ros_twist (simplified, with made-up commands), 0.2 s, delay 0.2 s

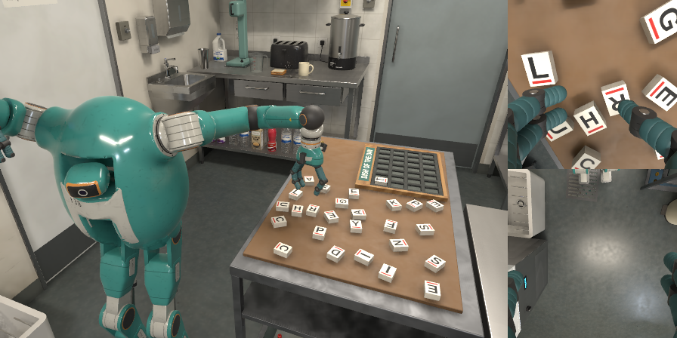R 370 -40 387, 0 0 -100, 0 100 0, 126, tips 0 -75 146, 12 74 147, -12 74 147. L -114 599 86, 1 0 -100, 54 84 1, 47, tips 0 33 145, 12 -32 147, -12 -32 146. Base. Camera 883 663 679, -86 -21 -47, -22 97 -2

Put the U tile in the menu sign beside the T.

right_twist: {linear: {x: 0.000, y: 0.000, z: 0.000}, angular: {x: 0.00, y: 0.00, z: 0.00}}
right_gripper: {position: 0.126}
right_thumb: {thumb_x: 0.000, thumb_y: 0.000, thumb_z: 0.000}
right_index: {index_x: 0.000, index_y: 0.000, index_z: 0.000}
right_middle: {middle_x: 0.000, middle_y: 0.000, middle_z: 0.000}
left_twist: {linear: {x: 0.040, y: -0.129, z: -0.042}, angular: {x: -0.02, y: -0.02, z: -1.56}}
left_gripper: {position: 0.047}
left_thumb: {thumb_x: 0.000, thumb_y: 0.000, thumb_z: 0.000}
left_index: {index_x: 0.000, index_y: 0.000, index_z: 0.000}
left_middle: {middle_x: 0.000, middle_y: 0.000, middle_z: 0.000}
cmd_vel: {linear: {x: 0.000, y: 0.000}, angular: {z: 0.00}}
